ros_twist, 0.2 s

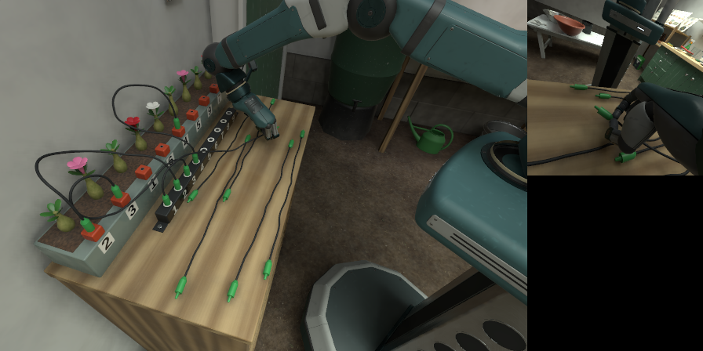R 547 168 868, 1 -31 -95, -100 0 -1, 0, tips 18 37 106, 19 52 107, 7 43 64. Base. Camera 112 580 1335, 50 -47 -72, -64 -77 6

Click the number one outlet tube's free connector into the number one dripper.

twist: {linear: {x: -0.050, y: 0.125, z: 0.156}, angular: {x: 0.08, y: -0.80, z: -0.10}}
gripper: {position: 0.000}
thumb: {thumb_x: 0.000, thumb_y: 0.000, thumb_z: 0.000}
index: {index_x: 0.000, index_y: 0.000, index_z: 0.000}
middle: {middle_x: 0.000, middle_y: 0.005, middle_z: -0.004}
cmd_vel: {linear: {x: 0.000, y: 0.000}, angular: {z: 0.00}}
